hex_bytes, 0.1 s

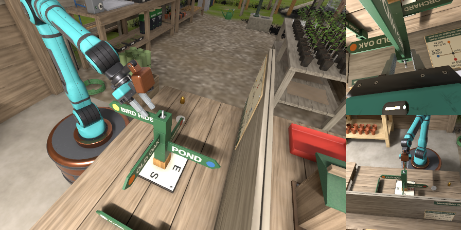R -69 409 469, 64 71 -29, 42 -1 91, 40. Camera 712, 3 68 74, 100 -5 0

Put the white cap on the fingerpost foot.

81E8F97D67B07D17BF8E4
